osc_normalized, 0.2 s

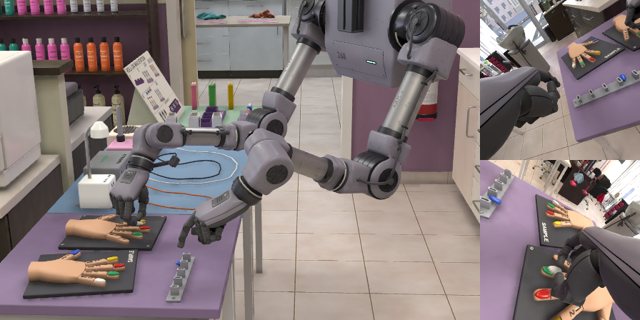R 628 -176 45, 1 1 -100, 83 55 1, 2, tips 15 33 109, 22 55 109, 5 44 65, -12 43 57, -28 39 52. L 598 212 124, 4 -12 -99, -91 41 -9, 0, tips 27 -83 88, 26 -110 121, 5 -41 64, -11 -37 59, -27 -37 55. Base. Camera 1172 1450 739, -44 -85 -30, -88 47 -2

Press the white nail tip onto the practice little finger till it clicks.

[0.024, 0.112, -0.001, 0.000, 0.001, 0.048, 0.99, 0.000, 0.000, 0.000, 0.000, 0.000, 0.000, 0.000, 0.000, 0.000, 0.000, 0.000, 0.000, 0.000, 0.000, 0.000, 0.000, 0.000, 0.000, 0.000, 0.000, 0.000, 1.00, 0.000, 0.000, 0.000, 0.000, 0.000, 0.000, 0.000, 0.000, 0.000, 0.000, 0.000, 0.000, 0.000, 0.000, 0.000, 0.006, 0.006, -0.048]
